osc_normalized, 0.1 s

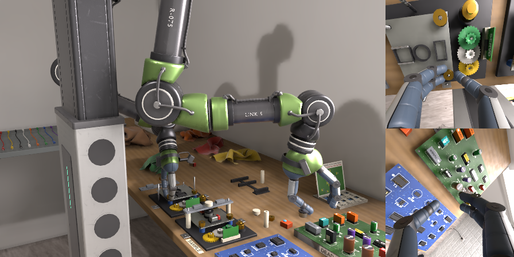R 328 -364 948, 36 -20 -91, 76 -51 41, 37, tips 0 -28 145, 12 27 146, -12 26 146. L 153 108 842, -1 0 -100, -22 -98 0, 13, tips 0 16 145, 12 -13 146, -12 -16 147. Base. Camera -331 -967 1330, 46 86 -22, 88 -47 -2

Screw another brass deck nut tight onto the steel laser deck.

[0.000, 0.000, 0.000, 0.000, 0.000, 0.000, 0.42, 0.000, 0.000, 0.000, 0.000, 0.000, 0.000, 0.000, 0.000, 0.000, -0.004, 0.001, 0.000, 0.002, -0.008, -0.296, 0.86, 0.000, 0.000, 0.000, 0.000, 0.000, 0.000, 0.000, 0.000, 0.000, 0.000, 0.000, 0.000]
